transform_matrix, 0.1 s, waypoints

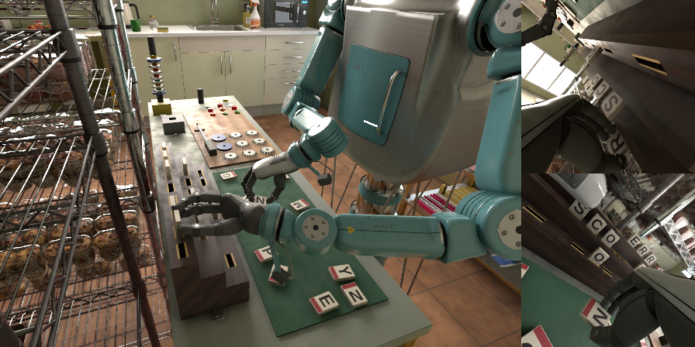R 391 12 60, 15 -16 -97, 92 -35 20, 28, tips 15 23 124, 21 66 125, 4 67 125. L 582 154 158, 100 2 8, -2 100 3, 32, tips 15 -22 125, 21 -68 126, 4 -68 126. Base. Camera 597 563 501, -30 -79 -53, -94 33 3
right matrix: 0.370 0.917 0.151 0.391 0.924 -0.345 -0.165 0.012 -0.099 0.200 -0.975 0.060; gripper: 0.028; thumb: 0.015 0.023 0.124; index: 0.021 0.066 0.125; middle: 0.004 0.067 0.125
left matrix: 0.082 -0.019 0.996 0.582 0.030 0.999 0.016 0.154 -0.996 0.029 0.082 0.158; gripper: 0.032; thumb: 0.015 -0.022 0.125; index: 0.021 -0.068 0.126; middle: 0.004 -0.068 0.126
base: 0.000 0.000 0.000

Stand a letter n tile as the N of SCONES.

right matrix: 0.341 0.919 0.197 0.395 0.931 -0.300 -0.209 0.009 -0.133 0.255 -0.958 0.070; gripper: 0.014; thumb: 0.015 0.030 0.123; index: 0.021 0.062 0.124; middle: 0.004 0.065 0.125
left matrix: 0.098 -0.021 0.995 0.574 0.027 0.999 0.019 0.155 -0.995 0.025 0.098 0.163; gripper: 0.035; thumb: 0.015 -0.020 0.125; index: 0.021 -0.071 0.126; middle: 0.004 -0.071 0.126
